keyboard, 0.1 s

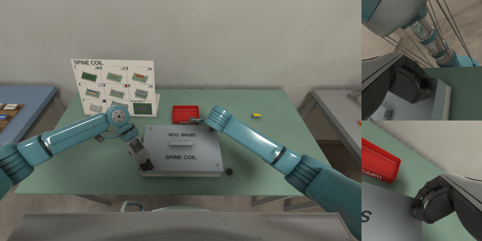R 149 562 381, 1 100 -1, 42 0 91, 19, tips 16 29 124, 24 63 125, 7 64 125. L -147 563 207, -1 100 0, -69 0 73, 19, tips 14 -29 124, 24 -64 125, 6 -63 124. Base. Head 0 53. Camera 666, 0 80 60, 100 0 0

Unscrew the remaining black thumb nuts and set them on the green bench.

R> q12 x15 L> q12 x15 middle 0 1 0
